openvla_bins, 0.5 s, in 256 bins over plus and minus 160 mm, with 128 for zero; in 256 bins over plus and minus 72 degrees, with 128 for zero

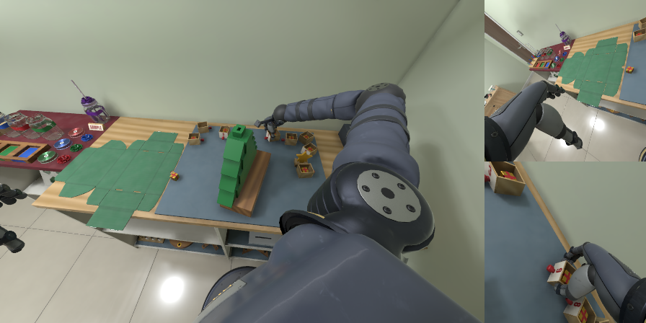R 151 -148 866, 17 60 78, -27 -74 62, 44, tips 15 17 124, 23 76 125, 6 76 125, -9 40 61, -21 40 55. L -407 102 289, 0 64 77, 67 57 -48, 96, tips 15 12 123, 21 -106 124, 4 -106 125, -13 -107 122, -28 -104 102. Base. Head -42 50. Camera 618, 0 -64 -77

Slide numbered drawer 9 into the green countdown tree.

128 124 99 127 157 163 77 126 122 130 128 132 129 128 131 129 128 128 126 127 129 126 128 128 128 128 128 128 255 128 128 128 128 128 128 128 128 128 128 128 128 128 128 128 128 128 128 128 128
